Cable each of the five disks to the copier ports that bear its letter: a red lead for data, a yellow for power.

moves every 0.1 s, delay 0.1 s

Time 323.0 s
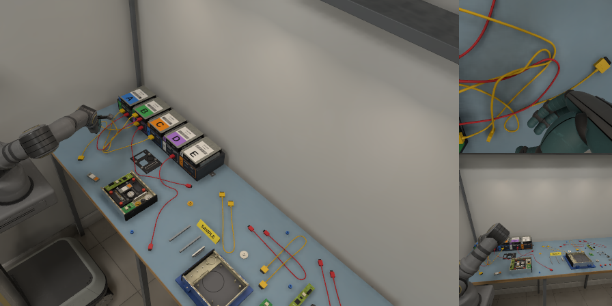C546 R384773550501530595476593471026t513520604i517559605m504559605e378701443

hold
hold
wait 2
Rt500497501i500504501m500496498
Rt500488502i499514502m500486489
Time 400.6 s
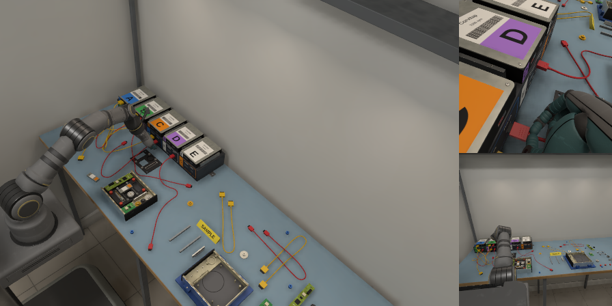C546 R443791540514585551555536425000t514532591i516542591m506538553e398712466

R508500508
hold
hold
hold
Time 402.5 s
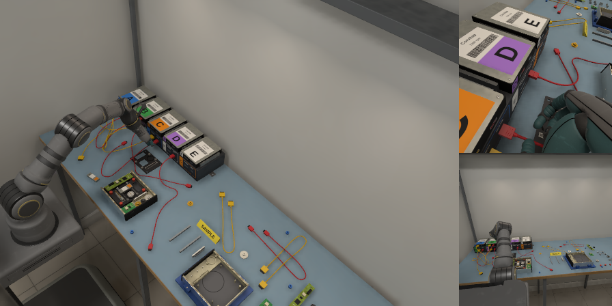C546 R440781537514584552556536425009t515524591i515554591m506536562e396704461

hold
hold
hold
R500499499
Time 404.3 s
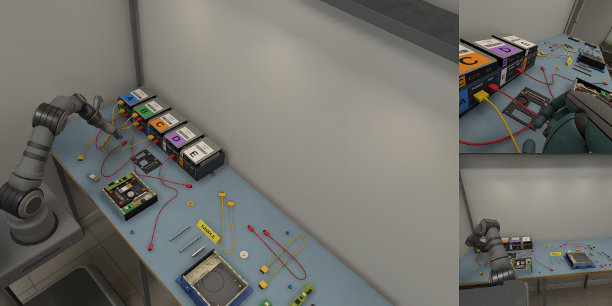C546 R406778536530588536575502434009t514524591i515555591m506536562e378698466

R492525503
R497520503
R500512501
hold
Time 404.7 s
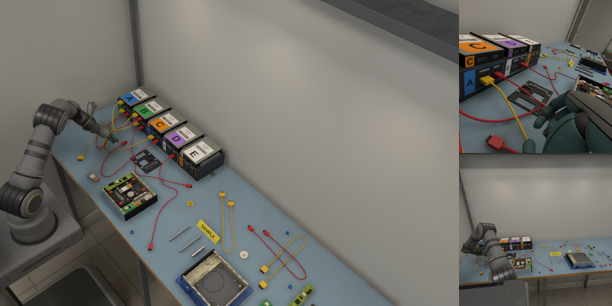C546 R401786537533587535577496437009t514524591i515555591m506536562e376703471

hold
hold
hold
R504504502500499500500
R507510505
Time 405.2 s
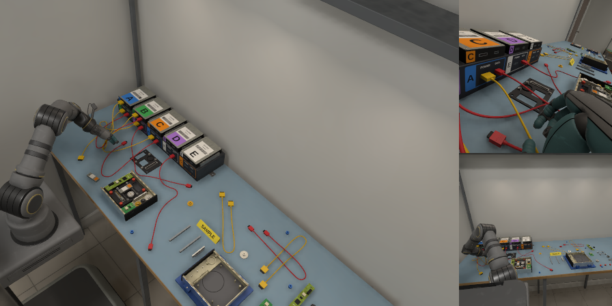C546 R401787537533587535577496437009t514524591i515555591m506536562e376704472

R512520510500498500500
R515528513500497500500
R514531512
R512528509
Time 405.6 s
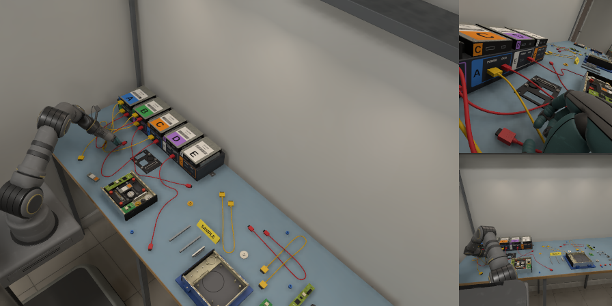C546 R404793540533588536579496438009t514524591i515555591m506536562e377708474

R507521505
R504514502
R502508500
hold
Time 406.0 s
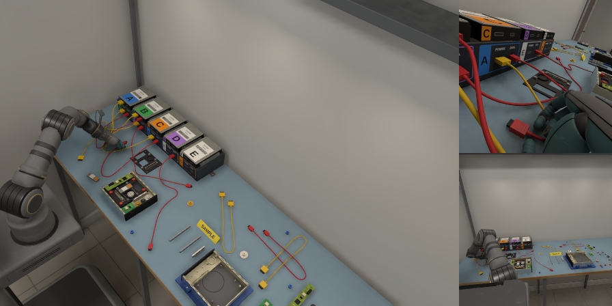C546 R407800542532588536579496439009t514524591i515555591m506536562e378714477

hold
hold
Rt500505500i501495500
hold
Ri500495500
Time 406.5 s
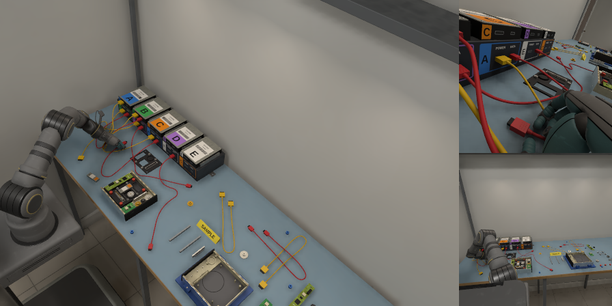C546 R406800542532587536579496439006t515525590i515552592m506536562e378714477

Ri500495500
Ri500495500
Ri501495500
Rt499503501i501495500
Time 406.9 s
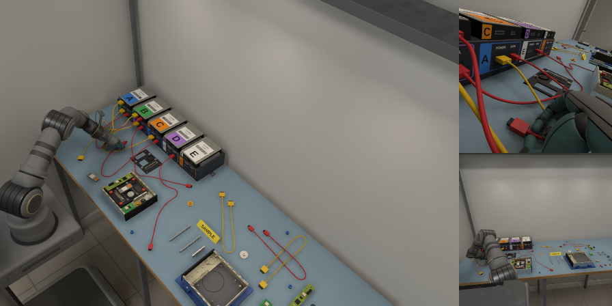C546 R406800542532587536579496439001t516528590i516546592m506536562e378714477

Rt499504500i501495499
Rt499504500i500495499
Rt499505500
Rt499502500i500498499
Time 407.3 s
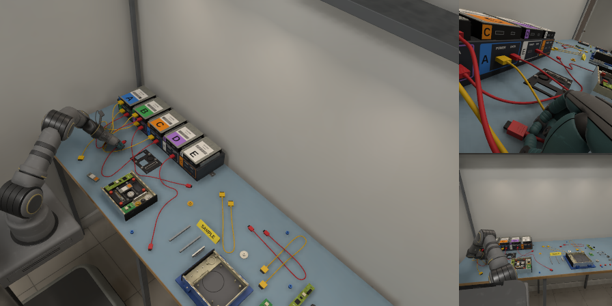C546 R406800542532587536579496439000t516529591i516542592m506536562e378714477

Rt499504498i501496497
Rt500507496i502493495m500500498
Rt500509496i502491494m500500497
R502499500t500509496
R502497500m500500497
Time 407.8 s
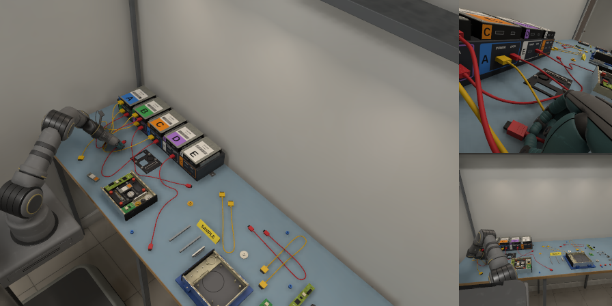C546 R406800542532587536579496439000t516530590i516542592m506536560e378714477

R501492502
R501484505m500500497
R500480506t500506497i502494496
R500481506t499504498i501496497m500500497
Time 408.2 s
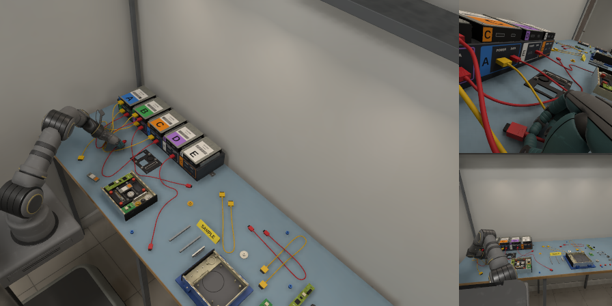C546 R407798543532587536579496439000t516530591i516542592m506536557e378714477

R500486504
Rm500501499
hold
hold
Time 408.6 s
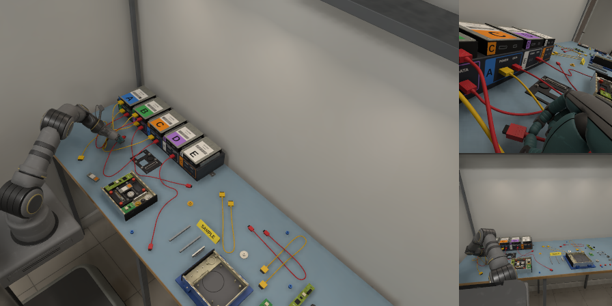C546 R407794544532588536579496439000t516529591i516542592m506537554e378712476

hold
hold
R500496499
R499493499
R496486499
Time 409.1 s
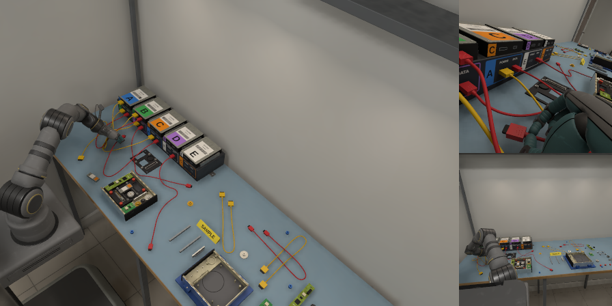C546 R407793544532587536579496439000t516530591i516542592m506537555e378712476

R493480500
R488474503501499500500
R483470506
R478472510502499500500
